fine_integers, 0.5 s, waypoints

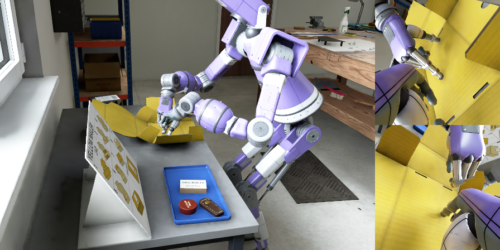R 475 -49 12, 6 -2 -100, 35 94 0, 73, tips 15 -13 123, 15 106 124, 7 43 74, -10 40 66. L 504 93 35, 47 3 -88, -7 100 0, 14, tips 17 -26 106, 17 -67 108, 7 -43 74, -10 -41 66. Base. Camera 703 1444 655, -20 -90 -39, -98 21 2
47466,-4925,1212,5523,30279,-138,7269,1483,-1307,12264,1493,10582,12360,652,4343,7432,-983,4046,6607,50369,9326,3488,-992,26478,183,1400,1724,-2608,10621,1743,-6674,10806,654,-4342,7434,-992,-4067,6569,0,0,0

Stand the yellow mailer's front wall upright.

47334,-5102,-226,5537,30378,-136,5762,1719,765,12750,1621,9154,12722,655,4367,7362,-980,4023,6559,43862,9746,7611,-1043,27868,134,1304,1713,-2705,10602,1748,-6659,10812,654,-4348,7452,-990,-4070,6586,17,-2,0
